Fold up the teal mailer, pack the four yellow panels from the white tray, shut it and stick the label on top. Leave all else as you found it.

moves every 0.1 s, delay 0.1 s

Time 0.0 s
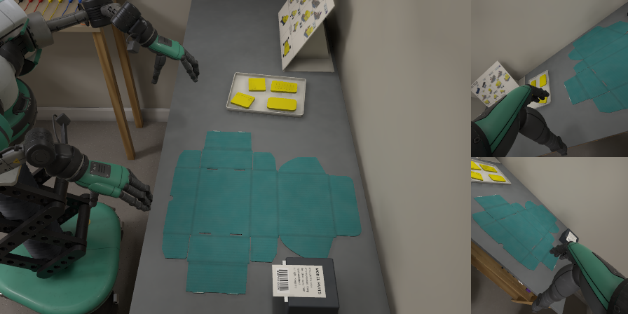C547 R434689395501600500599499513096t515488623i521606624m504606625r487607622l472604602e334655358 L454693506500600500401500488096t515512623i521394624m504394625r487393622l472396602e389674572

hold
B502496498
B507487494
B515475488
B522463483
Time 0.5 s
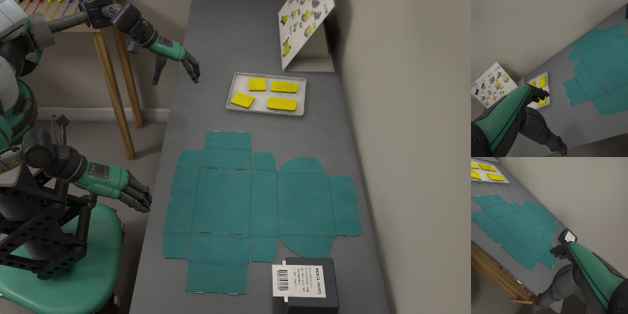C547 R435688392501600499599499512096t515488623i521606624m504606625r487607622l472604602e334655356 L456692503500600499401500489096t515512623i521394624m504394625r487393622l472396602e391675570

B527453478
B530447475
B531445474
B530447475
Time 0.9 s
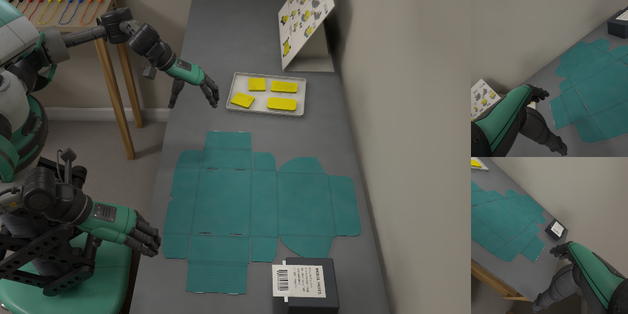C547 R443689365500600500600500505096t515488623i521606624m504606625r487607622l472604602e339655339 L471693474500600500400500495096t515512623i521394624m504394625r487393622l472396602e409675549

B527451477
B523460481
B517470486
B510483492
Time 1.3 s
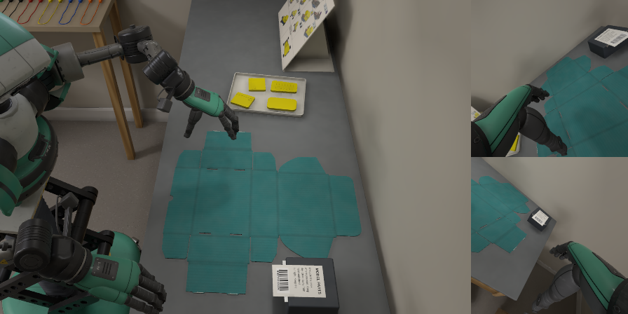C547 R449690339500600500600500499096t515488623i521606624m504606625r487607622l472604602e343655318 L483693446500600501400500501096t515512623i521394624m504394625r487393622l472396602e427674524

hold
hold
R498497504
hold
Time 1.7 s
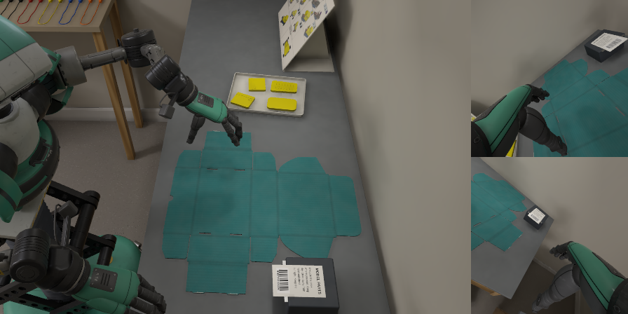C547 R449689336501600499600499498096t515488623i521606624m504606625r487607622l472604602e344655314 L484693444500600500400500502096t515512623i521394624m504394625r487393622l472396602e430674518

hold
hold
hold
hold
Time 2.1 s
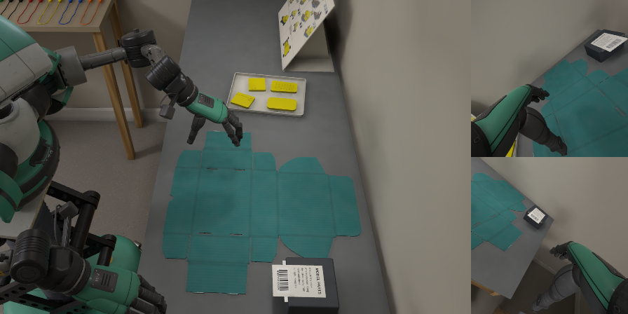C547 R449689336500600500600500498096t515488623i521606624m504606625r487607622l472604602e344655314 L485693443500600500400500502096t515512623i521394624m504394625r487393622l472396602e430675518

L499499501
hold
hold
Li499500500m500505500r500501500
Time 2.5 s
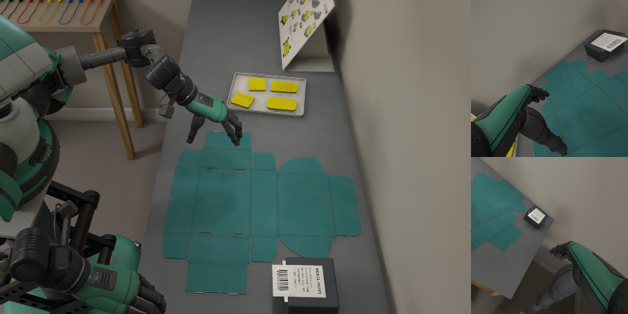C547 R449689336501600500600499498096t515488623i521606624m504606625r487607622l472604602e344655314 L484693443500600500400500502096t515512623i521394624m504394625r487393622l472396602e430675518

Li497500500m500529496r500518501l500506503
Li496500500m501554477r501548490l503533506
Li495500500m502553460r502563461l507560489
Lm502533455r502546449l507558460
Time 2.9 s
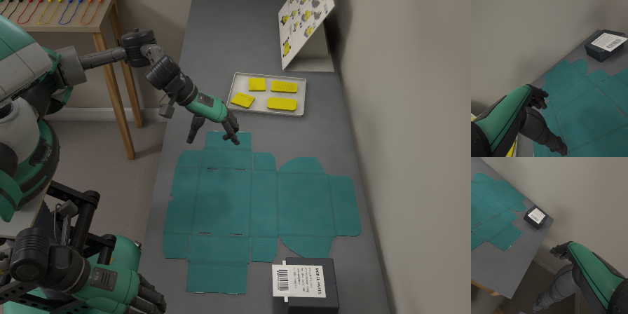C547 R449689336501600499600499498096t515488623i521606624m504606625r487607622l472604602e344655314 L484693443500600500400500502082t515512623i518395624m505436613r488427619l474416609e430675518

Lm501511470r501520459l502531455
Ll501506468
Lr501500496l501499491
Lr501499495l501500496
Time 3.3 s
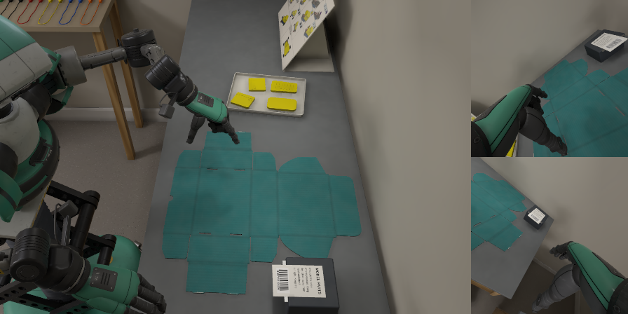C547 R449689336501600500600499498096t515488623i521606624m504606625r487607622l472604602e344655314 L484693443500600500400500502072t515512623i515395624m506456575r489461570l478461563e430675518

Rm500499500
Ri498500500m500488501r500494501l500499500
Ri496500500m500457488r500467498l502482507 Ll500500499
Ri495500500m502442464r502438474l505451500
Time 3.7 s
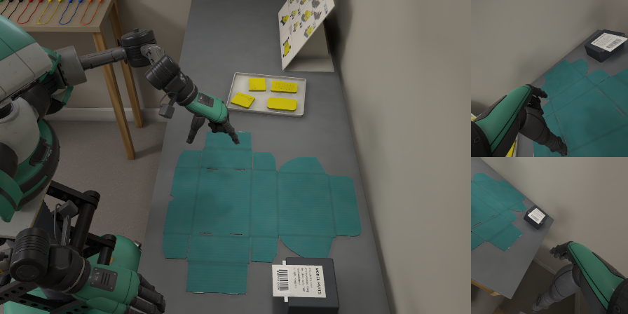C547 R449689336501600500600499498096t515488623i520606624m504599626r487603622l472603603e344655314 L485693443500600500400500502072t515512623i515395624m506456575r490460566l479461560e430675518

Rm502455454r502444453l507437475
Ri498500500m502479464r503468451l505454452
Rr502492471l503482460
Rm500498493r500499490l501500479
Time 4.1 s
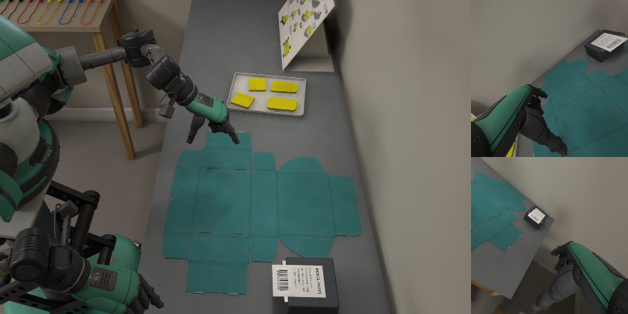C547 R449689336501600500600499498072t515488623i516604624m506545580r490540575l479537572e344655314 L484693443500600500400500502072t515512623i515395624m506456575r490460566l479461560e430675518

Rm500499496l501500496
Rr500500498l501500498
Rr500500498l500500498
R500500500r500500498l500500499
R501503501501499500500r500500498l500501499
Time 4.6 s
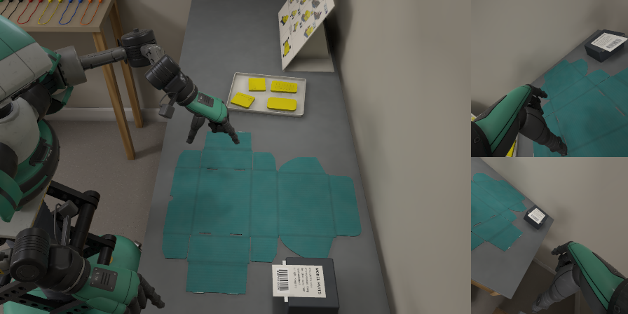C547 R449689336501600499600499498072t515488623i516605624m506543575r490540568l479538560e344655314 L484693443500600500400500502072t515512623i515395624m506456575r490460566l479461560e430675518

R503509503503498501500e506513494
R506515507505496501500e510524490
R509521512506493502500r500501499e517530489
R513526520506490502500e524535489
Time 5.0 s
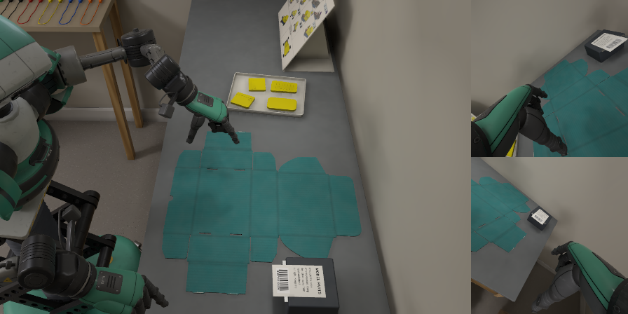C547 R451693338499600504600500502072t515488623i516605624m506543575r490540567l479539560e346660312 L484693443500600500400500502072t515512623i515395624m506456575r490460566l479461560e430674518

R516528529505487503500e532537490
R519528540504484503500e541534494
R520527549502481503500e547533498
R519524555500480503500e551528502
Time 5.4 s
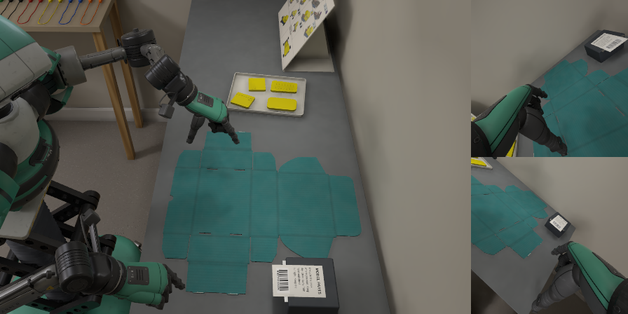C547 R456703349494599510598504519072t515488623i516605624m506543575r490540566l479539560e359674308 L484693443500600500400500502072t515512623i515395624m506456575r490460566l479461560e430674518

R517518557497479502500e552519508
R513514557495479501500e549510511
R509512552494481501500e544506513
R506508544493484500500e538501514
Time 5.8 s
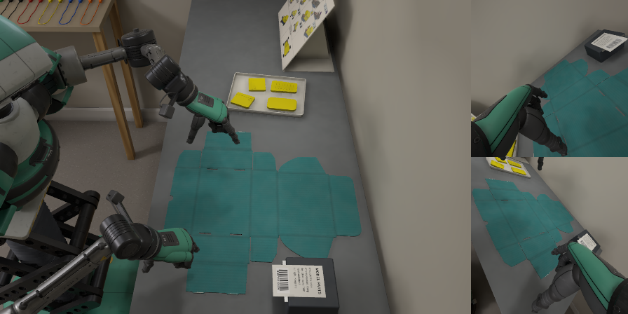C547 R463712374488599502586509550072t515488623i516605624m506543575r490540566l479539560e380683311 L485693443500600500400500502072t515512623i515395624m506456575r490460566l479461560e430674518

R504505534493487499500e530498513
R501503524495490499500e521498510
R500502513e510500505
R500501504499498500500e504499502
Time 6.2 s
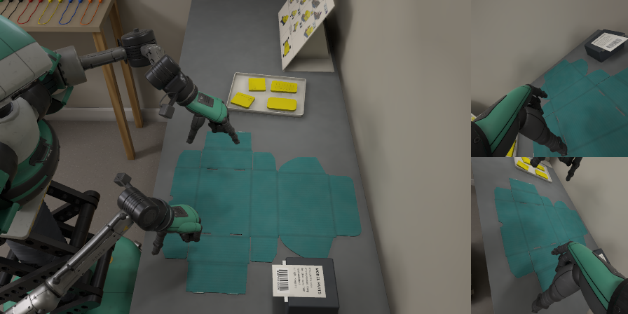C547 R465714386489599492577514562072t515488623i516605624m506543575r490540566l479539560e393683317 L485693443500600500400500502072t515512623i515395624m506456575r490460566l479461560e430674518

hold
hold
R500499500
hold
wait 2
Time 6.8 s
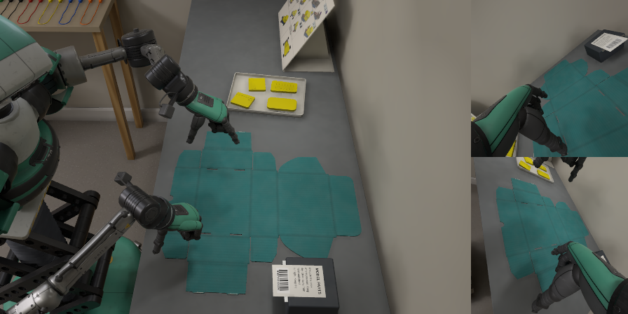C547 R465715387489599491576514563072t515488623i516605624m506543575r490540566l479539560e394682317 L485693443500600500400500502072t515512623i515395624m506456575r490460566l479461560e430675518

R499503500t500505501i500496501 L497505507500504501500t500495502i500511502
R499506500t500510501i499490501 L494512514501508501500t500490501i500516500
R499509501t500511501i500489501 L492517521501511502500t500489501i500516497
R500510501t500511500i500487497 L491519524501513502500t500489500i500512490
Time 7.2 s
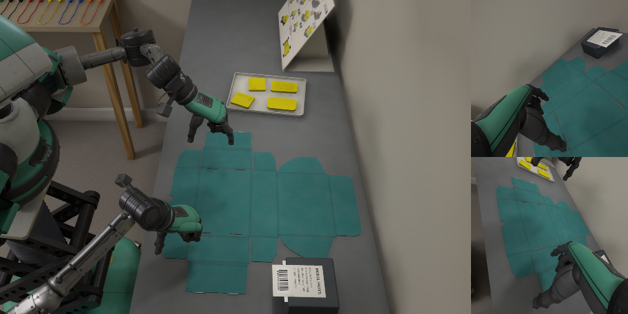C547 R465716387489599491576514563064t515493624i515601625m506543575r490540566l479539560e394683317 L483695446499600501400499507062t515508624i515405625m506456575r490460566l479461560e429676522

R500512500t500511495i500487489 L491519526501514503500t500490496i501511484
R500512499t500512487i501486483 L490519525501514503500t500489489i500504492
R499512500t501512486i500493490 L490520524501514503500t500488483i500503492
R499511500t500508497i500496501m500500498r500500499l500500499 L490520524501514502500t501490493i500502499m500500499
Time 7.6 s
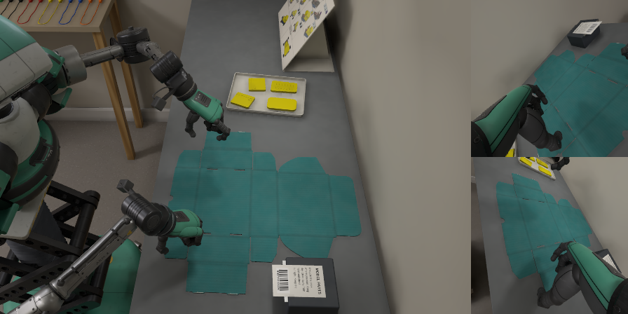C547 R465721387489599491576514563036t516510617i516580612m506543575r490540566l479539560e393684317 L479704457495600503404495529038t516491618i516420611m506456575r490460566l479461560e422682533

R499512500t499501497i500499497m500500499r500500499 L491520525501514502500t500492502i502511494m500500497r500500498l500499498
R500512500t499502497i500499499 L491520525501513503500t500500499i500501499m501500500r499500500l501500500
R500511500t500508494i501493496m500500498r500500498l500500499 L490520525501513503500t499500497i500501500e478504522
R500511500t500499497i500501498m500500501r500500501l500500501 L490520525501514503500t500502494i499495501m500500501r500500501l500500501
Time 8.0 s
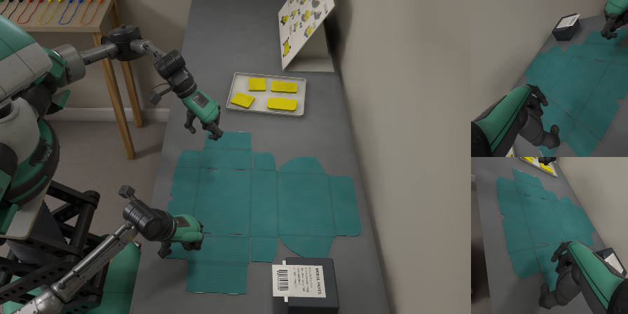C547 R465726387489599491576514563031t515515612i516578610m506543574r490540566l479539559e393686317 L475712466493600505411492545026t516483615i517427607m506456573r490460565l479461559e414687543

R500512500t500499501i500500499m500500501r500500501 L490520524501514503500t500501496
R500512500t501505497i501496496m500500499r500500499l500500499 L491521523501513502500i500498499
R499511500t501499498i500502499m500501500r500500501l501500500 L492523521501512502500t500500498
R499511500r500500501 L493525519501510502500
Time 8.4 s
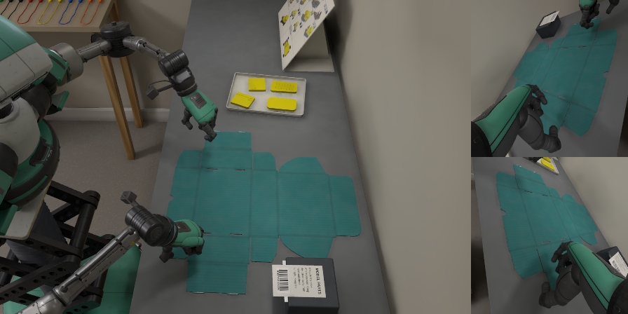C547 R465731387489599491576514563024t516519609i517574607m506543573r490540565l478539559e392687317 L471721477491599509423488563031t516485608i516422608m506456574r490460566l478461560e405688551

R500512500r500500501 L495528513500507502500
R500511499m500500501 L497530507500504501500
R500509500 L499527502
R500507500 L500520500
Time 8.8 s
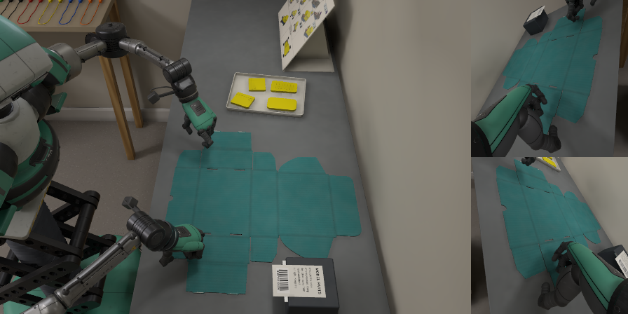C547 R465736387489599491576514563031t516516607i516578608m506544574r490540566l479539559e392688317 L469733482490599510429486569030t516484607i516422607m506456574r490460566l478461560e399691554

L500510500
hold
hold
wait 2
Li504505503
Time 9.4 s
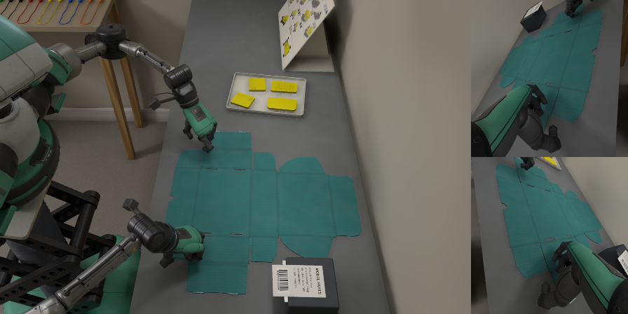C547 R465737387489599491576514563031t516516607i516578608m506544574r490540566l479539559e392689317 L469737482490599510429486569030t516484607i516422607m506456574r490460566l478461560e399692554

hold
Li504509497
Li503510497
Li503509496
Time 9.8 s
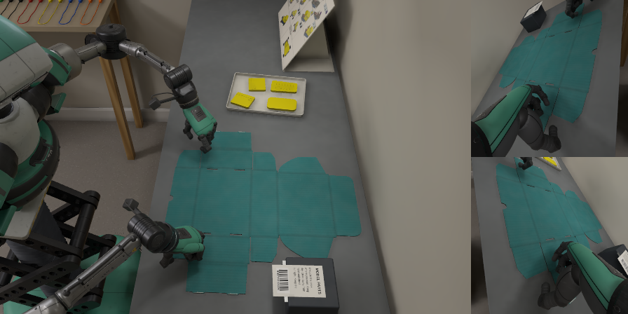C547 R465737387489599491576514563031t516516607i516578608m506544574r490540566l479539559e392689317 L469737482490599510429486569028t516484607i520427609m506456574r490460566l478461560e399692554

Li502509496
Li501509495
Li500508495
Li499508494
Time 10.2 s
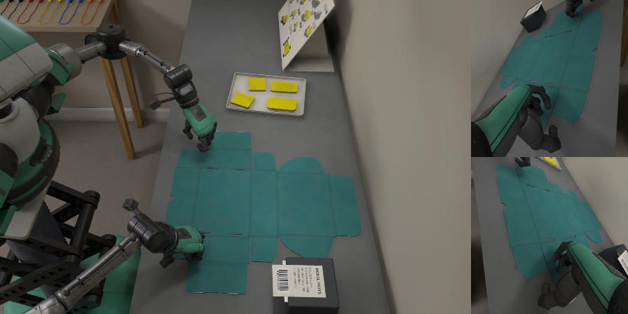C547 R465737387489599491576514563031t516516607i516578608m506544574r490540566l479539559e392689317 L469737482490599510429486569021t516484607i523441602m506456574r490460566l478461560e399692554

Li499507494
Li499507494
Li499506494
Ri504495503 Li499506493
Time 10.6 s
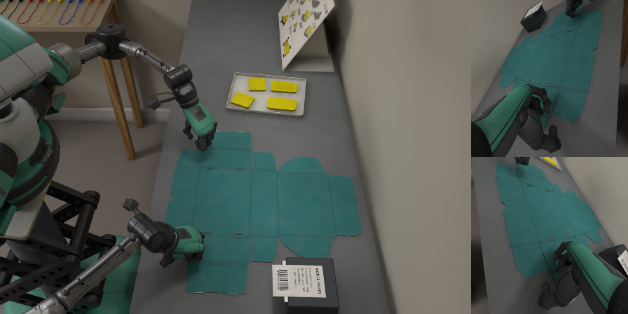C547 R465737387489599491576514563031t516516607i516578608m506544574r490540566l479539559e392689317 L469737482490599510429486569017t516484607i522449596m506456574r490460566l478461560e399692554

Li499505493
Ri504491497 Li500505493
Ri503490497 Li500504493
Ri502490496 Li500504493
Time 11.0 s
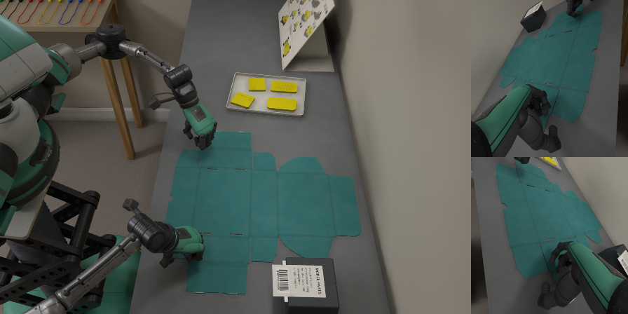C547 R465737387489599491576514563027t516516607i520571608m506544574r490540566l479539559e392689317 L469737482490599510429486569013t516484607i521456586m506456574r490460566l478461560e399692554

Ri502491496 Li500503493
Ri501491495 Li499503493
Ri500492495 Li499503494
Ri499492495 Li499504495
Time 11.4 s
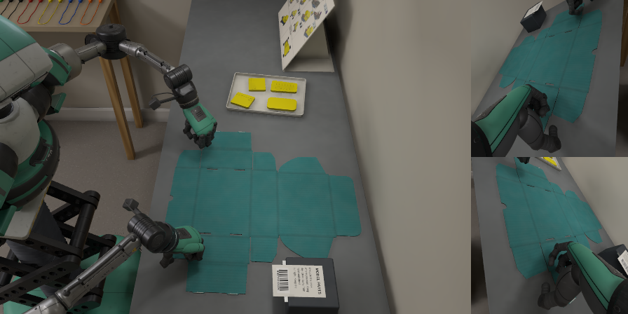C547 R465737387489599491576514563021t516516607i523559603m506544574r490540566l479539559e392689317 L469737482490599510429486569011t516484607i520460578m506456574r490460566l478461560e399692554

Ri499493494 Li500504496
Ri499493494 Li500503497
Ri499494494
Ri500494493
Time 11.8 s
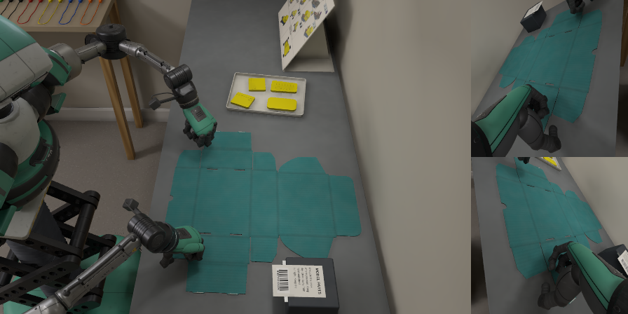C547 R465737387489599491576514563017t516516607i522551597m506544574r490540566l479539559e392689317 L469737482490599510429486569009t516484607i520465573m506456574r490460566l478461560e399692554

R500501500i500495493 L500501500
R500505501i500495493 L500508500
R500510503i499496493 L501516499
R500514504i499496493 L501519498
